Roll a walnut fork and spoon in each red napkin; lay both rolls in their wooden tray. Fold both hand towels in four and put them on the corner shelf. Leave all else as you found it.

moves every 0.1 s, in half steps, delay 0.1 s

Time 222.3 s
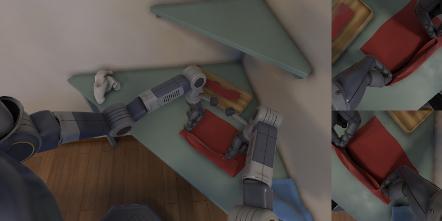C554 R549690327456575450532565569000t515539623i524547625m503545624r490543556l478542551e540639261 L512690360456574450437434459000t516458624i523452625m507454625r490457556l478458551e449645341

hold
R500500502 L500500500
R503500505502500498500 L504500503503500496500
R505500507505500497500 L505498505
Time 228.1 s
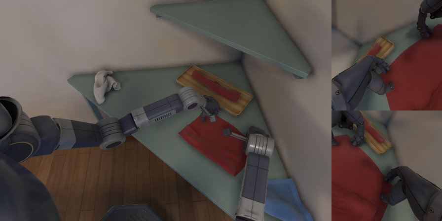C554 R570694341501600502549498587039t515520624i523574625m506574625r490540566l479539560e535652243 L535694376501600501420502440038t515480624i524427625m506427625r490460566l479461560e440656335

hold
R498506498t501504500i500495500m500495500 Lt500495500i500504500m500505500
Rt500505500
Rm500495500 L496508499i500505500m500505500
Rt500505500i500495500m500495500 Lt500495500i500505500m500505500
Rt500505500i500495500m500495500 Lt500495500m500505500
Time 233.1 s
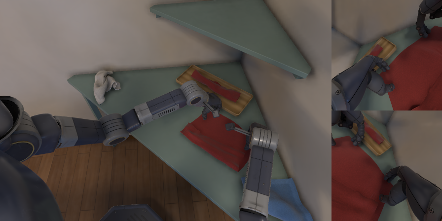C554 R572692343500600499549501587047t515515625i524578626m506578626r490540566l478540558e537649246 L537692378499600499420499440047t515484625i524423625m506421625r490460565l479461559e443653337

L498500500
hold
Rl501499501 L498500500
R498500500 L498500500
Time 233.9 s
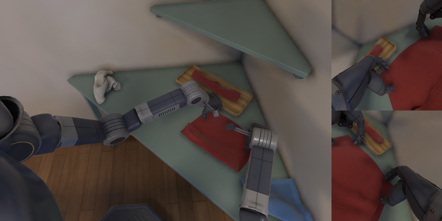C554 R572693344500600499549501587049t515515625i524578625m506578626r490540566l479539560e537649246 L537693379499600499420499440049t515485625i523421625m506421625r490460566l479461559e443653337

R498506500 L496506497
R498508498 L496508499
R498508498 L498508500
R498506498 L498504500
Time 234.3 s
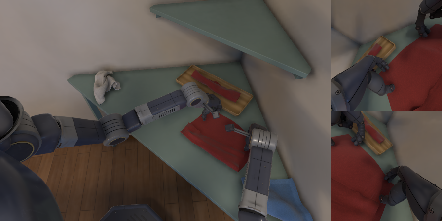C554 R572694344500600499549501587049t515515625i524578625m506578625r490540566l479539560e537650246 L537694379499600499420499440049t515485625i523421625m506421625r490460566l479461559e443653337

Rm500501500
hold
Ri500501500
hold
R498506498 L498504500m501500501
R498508498 L498508500
hold
L498510498i501500501
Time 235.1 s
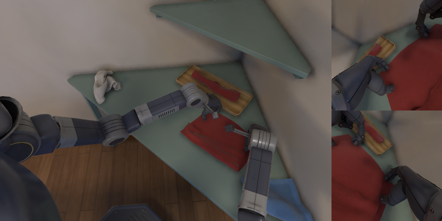C554 R572694344500600500549500587049t515515625i524578625m506578625r490540566l479539560e537650246 L537694379500600500420500440049t515485625i523421625m507422625r490460566l479461559e443653337

R498510498
L496510497m500499501
Rm500501501 L496512497
Li501499500
Lm499498501
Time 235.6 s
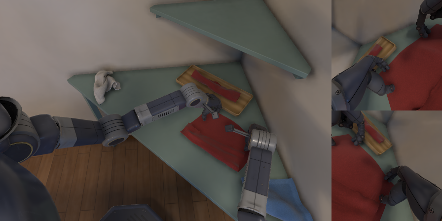C554 R572694344500600500549500587049t515515625i524578625m506578625r490540566l479539560e537650246 L537694379501600500420500440049t515486625i524422626m507422625r490460566l479461559e443653337

Ri499501501 Li500498500
Rt500500499m500502501
Lm500497500
R500512498498502502500i500502500
R500510498
Rt500500501 L496514499i500498500
hold
R498512498t500502501i500498500m500498501 Lt500497500i500502500m500501501
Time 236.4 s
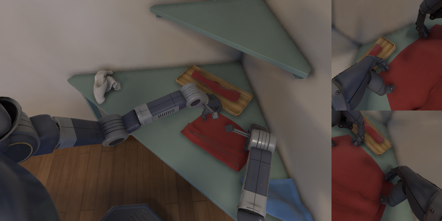C554 R572694344500600500549500587049t515515624i523579626m506579625r490540566l479539560e536650246 L537694379500600500420500440049t515485624i524422625m506421625r490460566l479461559e443653337

Rt500505500i500495500m500495500 Lt500495500i500505500m500504500
Lm500505500
Rt500505500i500495500m500495500 Lt500495500i500505500m500505500
R499512496t500505500i500494500m500495500 Lt500495500i500505500m500505500
Rt500505500m500495500 Li500505500m500505500
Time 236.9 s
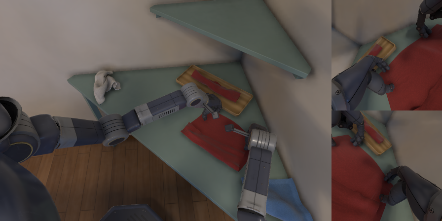C554 R572694344500600500549500587042t515518625i523576626m506574625r490540566l479539560e536650247 L538694379500600500420500440043t515483625i524425625m506425625r490460566l479461559e443653337

R499510496t500505500i500494500m500495500 Lt500495500i500505500m500505500
Rt500505500i500494500m500495500 L496512497t500495500i500505500m500505500
Rt500505500i500494500m500495500 Lt500494500i500506500m500505500
Rt500506500i500494500m500495500 L494514497t500494500i500506500m500505500
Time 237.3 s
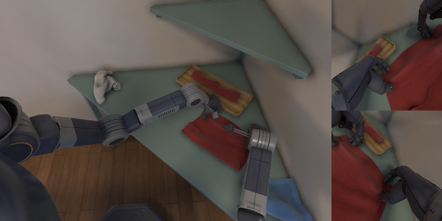C554 R572694344500600500549500587033t515522625i524570626m506569625r490540566l479539560e537650247 L538694379500600499420500440035t515480625i524429626m506431625r490460566l479461559e443653337

Rt500506500i500494500m500495500 Lt501494500i500506500m500505500
Rt500506500i500494500m500495500 Lt501493500i500506500m500505500
R499512496t500506500i500493500m500495500 Lt501493500i499506500m500505500
Rt500506500i500493500m500495500 L496512499t501492499i499506500m500505500
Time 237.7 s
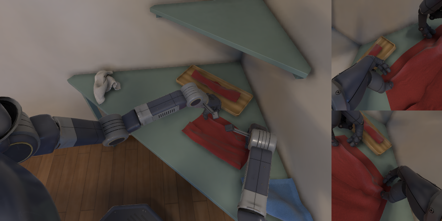C554 R572694344500600500549500587023t515527625i524565626m506563625r490540566l479539560e537650247 L537694379500600499420500440027t514477625i524434626m506436625r490460566l479461559e443653337

Rt500507500i500493500m500495500 Lt501492499i499506500m500505500
Rt500507499i500497499m500495500 Lt500493499i500507499m500505500
Rt500507499m500494500 Lt500495500i500507500m500505500
Rt500506500m500494500 L492514497t500496500i500507500m500505500
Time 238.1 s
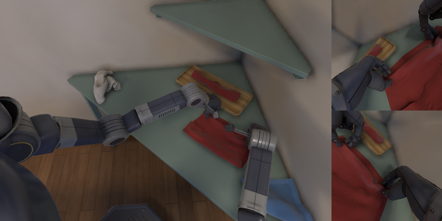C554 R572694344500600501549500587008t515534625i524559626m506557626r490540566l479539560e537650247 L538694379500600499420500440011t515468624i524441626m506442625r490460566l479461559e443653337

Rt500505500m500494500 Lt500496500i500506500m500505500
R499510496t500506500m500499500 Lt500495500i500504499m500506500
Rt500507499m500498499 Lt500495500i500500499m500506500
Rt500511496i499496499m499495497r500500499l500500499 Lt500494500m500505500
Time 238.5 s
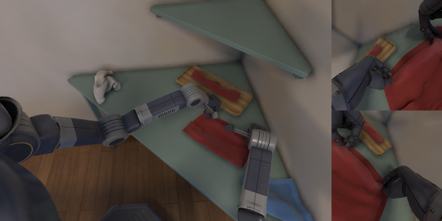C554 R572694344500600500549500587004t515537625i524559625m507553626r490540566l479539560e537650247 L538694379501600500420500440002t515465625i524447626m506447626r490460566l479461559e443653337

Rt501518493i498492498m499490496r500500497l500500497
Rt502524489i498489496m499487493l501500497 L496516499t500491497i499505499m499504498r500500499
Rr500500497 Lt501482493i498510497m499508495r500500497l501499498
Rr500500497l501501497 Lt502475490i497513496m498511494
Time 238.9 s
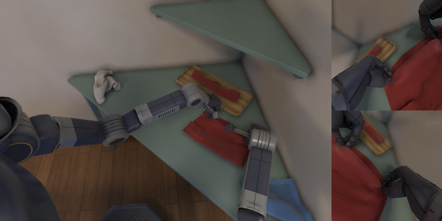C554 R572694344500600500549500587000t516540625i523556625m506553626r490540564l479539558e537650247 L537694379500600500420500440000t515463626i524447625m507451626r490460566l479461559e443653337

L496512499t502479491r500500497l501499497
Rm497489495r500500497 Lr500500497
Rr500501497l500500498 Lt501480491l500500498
Rl500500498 Lr500500497l500500498
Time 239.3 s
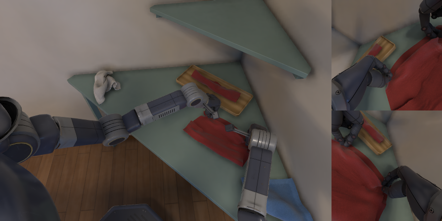C554 R572694344500600499549501587000t517541624i524555624m508552625r490540561l479540555e537650247 L537694379500600499420499440000t516458624i524452625m508454625r490460562l479460556e443653337

Rr500501497l500500498 Ll500500498
Rl500501498 Lr500500497l500499498
Rr500501498 Ll500499498
Lr500499498l500499498
Rr500501499l500501499 Lr500499498l500499498
Rr499502499
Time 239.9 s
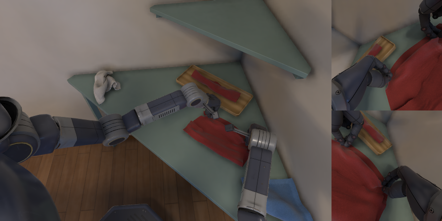C554 R572694344500600499549501587000t516541624i524555624m506552625r490541557l478541551e537650247 L537694379500600499420499440000t516458624i524452625m507454625r490459558l478459552e443653337

R498506498 L496508497r499499499
R499500496500500500500 L494502497502498500500
R497494495 L495496495r500498499
R495488493502500498500 L493490495
R495484493 L491484493502500498500
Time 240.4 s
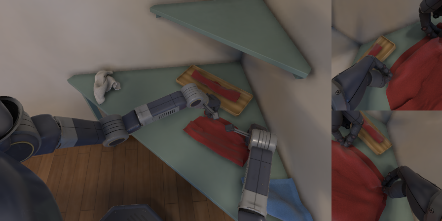C554 R572694344499600499549501587000t516541624i524555624m506551625r490543556l478542551e537650246 L537694378499600500420499440000t516457623i525452625m507454624r490458556l478458551e443654337

R493482493502500498500t501522491 L491482493
R493482493503500496500 L491482493503500496500
R493484493503500496500 L489480490505500497500r499500500
R489484492505500497500 L488482488505500497500t501481492i496509496
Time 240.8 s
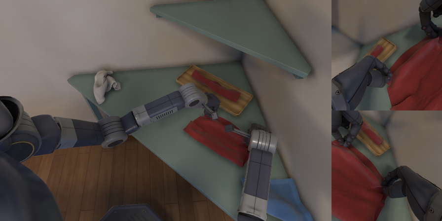C554 R571690342501600501549498587000t517542624i524555624m506551625r490543556l478542551e536651244 L536691377501600502420502440000t516457623i525452625m507455624r490457556l478458551e441655336

R487482490505500497500m499489494 L486482488505500497500
R488482488505500497500 L484480485505500497500
R486482488505498497500 L482480483505500497500
R484482485503500496500 L482480483505500497500
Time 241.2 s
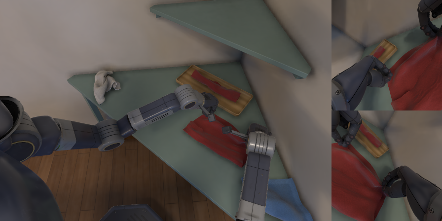C554 R569687341504600505549494587000t517542624i524555624m506551626r490543556l478542551e535653241 L533687374503600505420506440000t516456624i524451625m507455624r490457556l478458551e438658334

R484482485503500496500 L481482481503500496500t500490496i498505498m499501498r500500501
R489488490503500496500 L486486488t499493498i498503499m499499499r500499499l500499499
R494494497 L493494495t499499499i499500499m499496500l500500499
R498498500 Lt500500499i499500500m499497501r500501502l501501502
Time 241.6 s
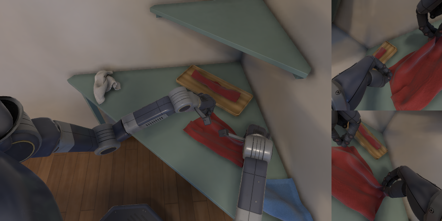C554 R566683338507600507548490587000t517542624i524555624m506551626r490543556l478542551e533655238 L530683371506600508421509440000t516456624i524450626m507453624r490457556l478458551e435661332

Li500501499r500502504l501502504
Lr500502504
hold
Lr500500501
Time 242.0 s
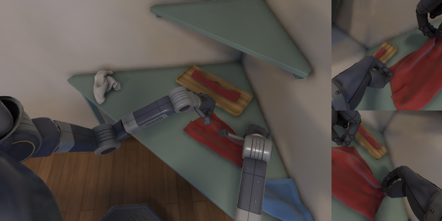C554 R566683338507600507548490587000t517542624i524555624m506551626r490543556l478542551e533655238 L530683371506600507421509440000t516457623i524449625m506451625r490459559l478460554e435661332

hold
L500500500
hold
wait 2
L506500501500504500500t500501500i499500500m500498501r500500501
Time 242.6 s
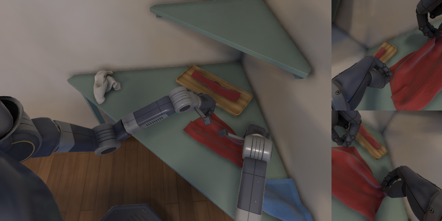C554 R566683338507600507548490587000t517542624i524555624m506551626r490543556l478542551e533655238 L530683371506600507421509440000t516457623i525449625m506451625r490459560l478460555e435661332

L514502504498506502500t500510501i502491502m500488502r500500502l500500502
L515502506495506503500t500523501i501478502m500477502l501501504
L514504504495506503500t500528501i502471501m500476501r500500502
L512504504495506503500i499480499m500481499r500500502l501501503
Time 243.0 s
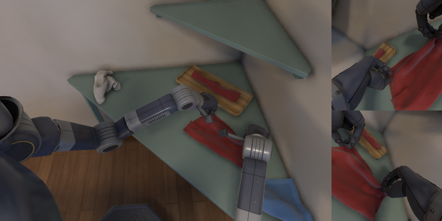C554 R566683338507600507548490587000t517542624i524555624m506551626r490543556l478542551e533655238 L533684372504600505419507442010t516466624i526441627m506441626r490459562l478460556e437659334

L512504504495506503500t499511500i498490498m500488499r500500502l500500502
L510504504495506503500r500500502
L508506503495506503500t499500500m501498499
L506506501m501500500r500501501
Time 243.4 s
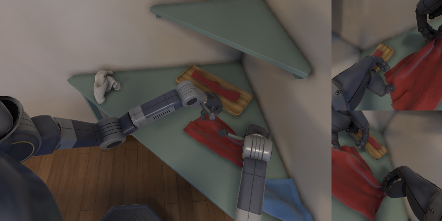C554 R566683338507600507548490587000t517542624i524555624m506551626r490543556l478542551e533655238 L535685373502600502416502446051t515487624i524421626m506421626r490459564l479461559e440656336

L504506501r500501501
L502506500500500500500
L502508502
L502508500
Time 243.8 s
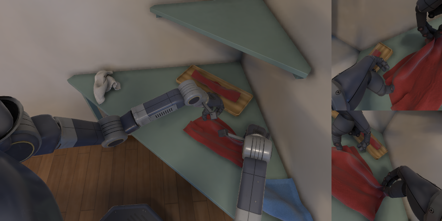C554 R566683338507600507548490587000t517542624i524555624m506551626r490543556l478542551e533655238 L537687373500600500415501447051t515486624i524420625m507420625r490460565l478461560e442655336

L500508500
L498508500
L498510500
L498510500
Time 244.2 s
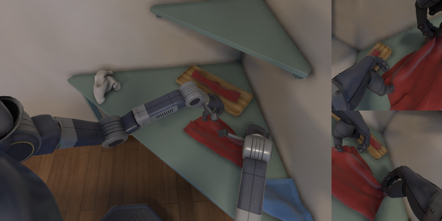C554 R566683338507600507548490587000t517542624i524555624m506551626r490543556l478542551e533655238 L537689373500600500415500447051t515486624i524420625m507421625r490460566l478461560e442655336

L498510500
L498510500
L498510498
L496510497
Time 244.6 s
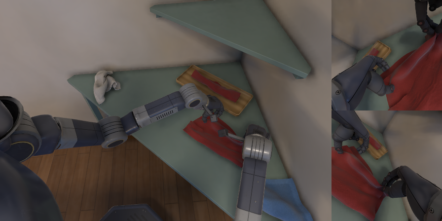C554 R566683338507600507548490587000t517542624i524555624m506551626r490543556l478542551e533655238 L538691373500600500415501447051t515486624i524420625m507421625r490460566l478461560e442655336

L496510499
hold
hold
hold
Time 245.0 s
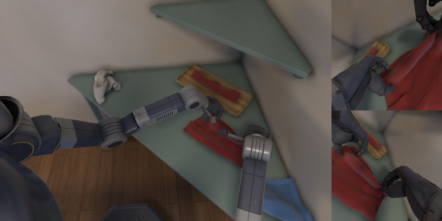C554 R566683338507600507548490587000t517542624i524555624m506551626r490543556l478542551e533655238 L537694373500600500415501447051t515486624i524420625m507421625r490460566l478461560e441656335

L498488498
L498478498
L498476500
L498484502500500502500t500496500i500504500m500505500
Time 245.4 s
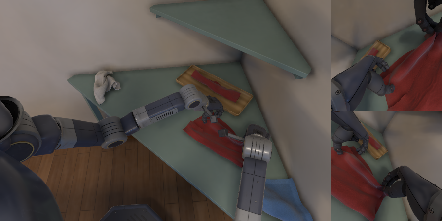C554 R566683338507600507548490587000t517542624i524555624m506551626r490543556l478542551e533655238 L537691373501600500415501447051t515486624i524420625m507421625r490460566l478461560e441655336

L500490502t500495500i500505500
L502494500i500505500m500505500
L502496500t500496500i500505500m500505500
L502498502t500496500i500505500m500504500
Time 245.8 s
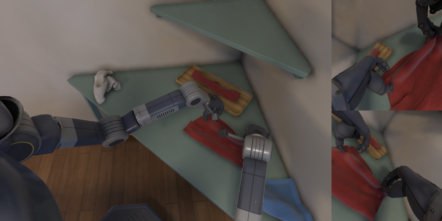C554 R566683338507600507548490587000t517542624i524555624m506551626r490543556l478542551e533655238 L538689374500600500415500447042t515482624i524425625m507425625r490460566l478461560e443654336

L504498503
L504498503t499500500i500501500
L502496502t500495499i499503499m500504499l500500499
L500498502t500498500i500501500m500501500l501500500
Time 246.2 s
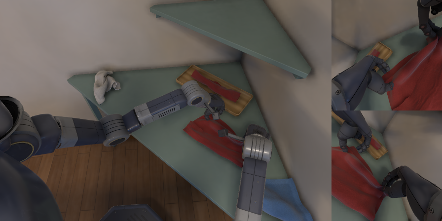C554 R566683338507600507548490587000t517542624i524555624m506551626r490543556l478542551e533655238 L539689374500600500415500447034t515479624i524429625m507429625r490460566l478461560e444653337

L498502500t500497500i500502500m500502500
L498504500t500501500i500499500m500498500
L498510500t500501500i500499500
L498514500
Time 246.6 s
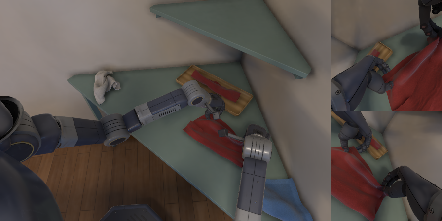C554 R566683338507600507548490587000t517542624i524555624m506551626r490543556l478542551e533655238 L539690375500600500415500447030t515476624i524431625m507431625r490460566l479461560e444653337

L498516498
L498516498
L496510499
hold
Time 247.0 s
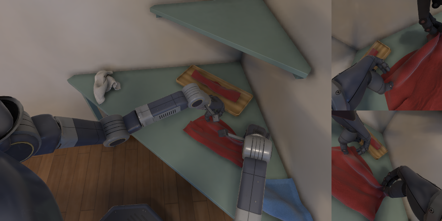C554 R566683338507600507548490587000t517542624i524555624m506551626r490543556l478542551e533655238 L539693374500600500415500447032t515477624i524430625m507429625r490460566l479461560e444654336

hold
hold
hold
L498502500
L498504500
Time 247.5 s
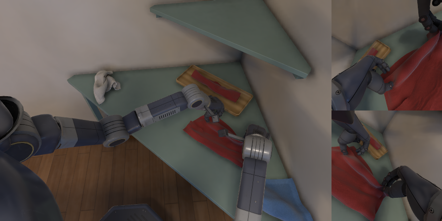C554 R566683338507600507548490587000t517542624i524555624m506551626r490543556l478542551e533655238 L539694375500600500415500447032t515477624i524430625m507429625r490460566l479461560e443654336

L498506498
L498506498
hold
L496508499t500497500i500503500m500504500
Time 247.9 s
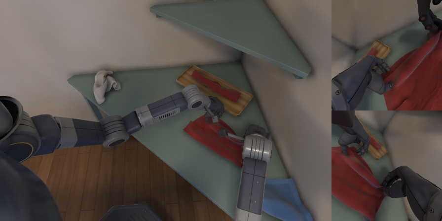C554 R566683338507600507548490587000t517542624i524555624m506551626r490543556l478542551e533655238 L539694375500600501415500447032t515477624i524430625m507429625r490460566l479461560e443654336

Lt500496500i500504500
Lm500504500
Lt500496500i500504500m500504500
Li500504500m500504500
